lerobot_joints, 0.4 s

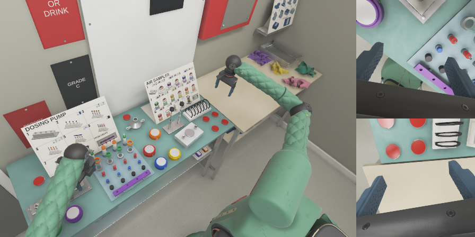R joints 74 73 -55 107 -89 110 -64, 678 -526 259, 0 0 -100, 99 13 0, 94. L joints 87 70 -81 116 92 -96 76, 670 400 172, 0 0 -100, 49 -87 0, 92. Torso joints 631. Base. Camera 130 460 1152, 44 -49 -75, -64 -76 12
{"right_j1.pos": 74.0, "right_j2.pos": 73.0, "right_j3.pos": -54.8, "right_j4.pos": 107.3, "right_j5.pos": -88.6, "right_j6.pos": 109.9, "right_j7.pos": -64.4, "right_grip.pos": 85, "left_j1.pos": 87.4, "left_j2.pos": 69.6, "left_j3.pos": -80.6, "left_j4.pos": 116.3, "left_j5.pos": 91.7, "left_j6.pos": -96.2, "left_j7.pos": 76.0, "left_grip.pos": 84, "t1.pos": 630.6, "forward.pos": 0.0, "left.pos": 0.0, "turn_left.pos": 0.0}

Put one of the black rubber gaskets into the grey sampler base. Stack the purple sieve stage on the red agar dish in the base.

{"right_j1.pos": 73.2, "right_j2.pos": 72.5, "right_j3.pos": -54.9, "right_j4.pos": 105.8, "right_j5.pos": -90.0, "right_j6.pos": 109.0, "right_j7.pos": -49.1, "right_grip.pos": 85, "left_j1.pos": 84.1, "left_j2.pos": 77.1, "left_j3.pos": -80.6, "left_j4.pos": 118.2, "left_j5.pos": 90.1, "left_j6.pos": -93.4, "left_j7.pos": 76.0, "left_grip.pos": 84, "t1.pos": 630.6, "forward.pos": 0.0, "left.pos": 0.0, "turn_left.pos": 0.0}
